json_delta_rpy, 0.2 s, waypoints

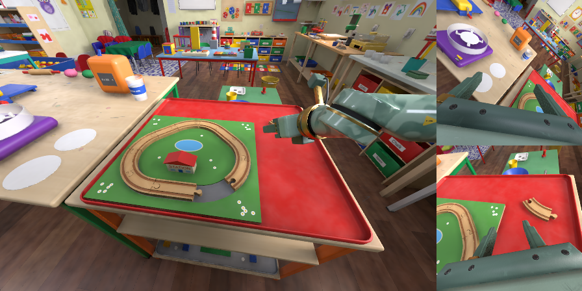R 680 -116 816, 72 28 -63, 37 -93 1, 56. L 398 466 1025, 82 27 -50, 46 -83 32, 110. Base. Head 7 43. Camera 308 10 1070, 73 9 -68, 13 -99 0

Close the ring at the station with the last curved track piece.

{"right": {"position": {"x": 27.9, "y": -21.3, "z": -1.7}, "rotation": {"roll": 0.0, "pitch": 0.3, "yaw": 9.5}}, "left": {"position": {"x": 0.0, "y": 0.0, "z": -0.1}, "rotation": {"roll": 0.0, "pitch": 0.0, "yaw": 0.1}}}
